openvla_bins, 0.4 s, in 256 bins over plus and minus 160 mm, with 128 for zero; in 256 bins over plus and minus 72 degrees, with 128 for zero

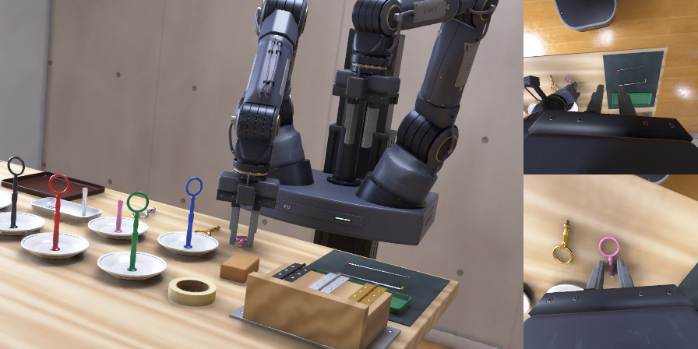R -38 122 1373, -13 97 21, 99 15 -6, 22. L 177 -65 1323, -12 97 21, 80 22 -56, 25. Camera 1223, 12 -97 -21

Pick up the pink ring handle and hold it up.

128 128 128 128 128 128 0 128 128 128 128 128 128 58
